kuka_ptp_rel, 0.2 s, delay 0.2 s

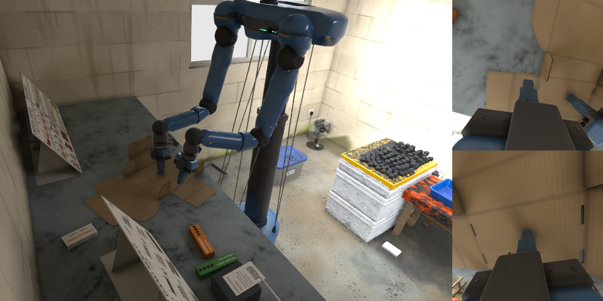R joints -11 11 80 11 -82 -4, 522 -89 857, 12 21 -97, 26 -95 -17, 0. L joints -12 8 98 2 -92 29, 526 113 935, 23 -9 -97, 26 -95 15, 0. Torso joints 786. Base. Camera 1040 1020 1739, -55 -66 -52, -79 60 8

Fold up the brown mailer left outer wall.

R: PTP_REL {A1 -0.03, A2 -0.11, A3 0.20, A4 -0.02, A5 -0.04, A6 0.04}
R: GRIP(0.3)
L: PTP_REL {A1 4.10, A2 -3.66, A3 -0.53, A4 -0.47, A5 -0.36, A6 -4.40}
